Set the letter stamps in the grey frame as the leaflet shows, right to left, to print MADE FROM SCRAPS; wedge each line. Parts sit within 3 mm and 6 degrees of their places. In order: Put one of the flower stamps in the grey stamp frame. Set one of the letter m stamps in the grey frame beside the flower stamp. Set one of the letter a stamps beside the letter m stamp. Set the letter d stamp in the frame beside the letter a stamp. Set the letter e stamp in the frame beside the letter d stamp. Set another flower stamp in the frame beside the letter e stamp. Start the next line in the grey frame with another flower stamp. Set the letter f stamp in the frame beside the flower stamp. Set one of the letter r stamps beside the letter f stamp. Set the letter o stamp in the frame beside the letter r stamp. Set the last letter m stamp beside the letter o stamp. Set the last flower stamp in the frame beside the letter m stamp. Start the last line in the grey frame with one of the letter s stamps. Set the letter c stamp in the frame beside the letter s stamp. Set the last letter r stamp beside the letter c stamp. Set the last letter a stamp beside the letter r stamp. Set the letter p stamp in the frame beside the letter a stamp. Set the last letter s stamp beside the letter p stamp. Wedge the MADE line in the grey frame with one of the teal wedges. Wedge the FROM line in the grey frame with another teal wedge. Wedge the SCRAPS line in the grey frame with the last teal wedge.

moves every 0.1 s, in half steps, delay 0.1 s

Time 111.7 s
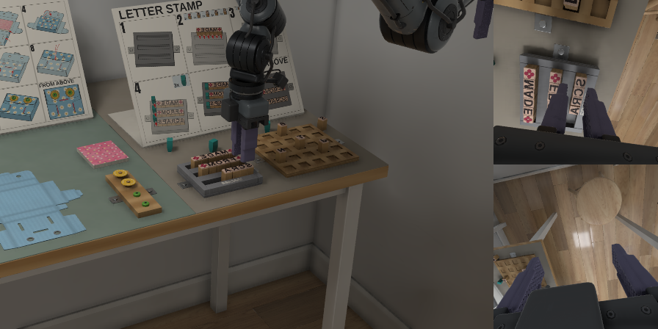C527 R619619611500600500550500413094e563585543 L505682613500600500550500414024e474574671

L598500572
L600500572
L600498572
L598498572
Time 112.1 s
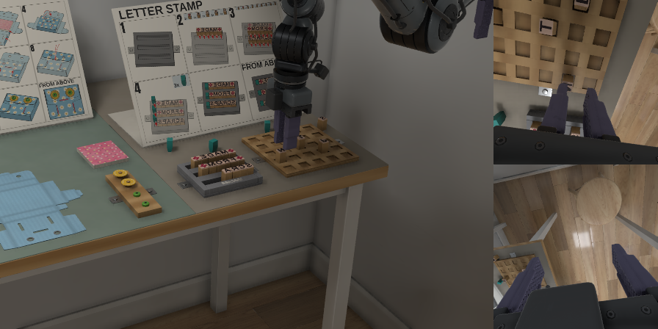C527 R619619611500600500550500413094e563586543 L527682629500600500550500414024e481570672

L587502562
L569506553e546494484
L549510537
L532512523
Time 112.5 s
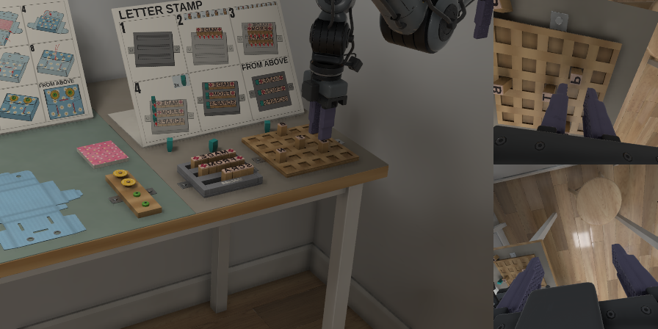C527 R619619611500600500550500413094e563586543 L545683642500600500550500414024e491568669

L515508509
hold
hold
hold
L500508500
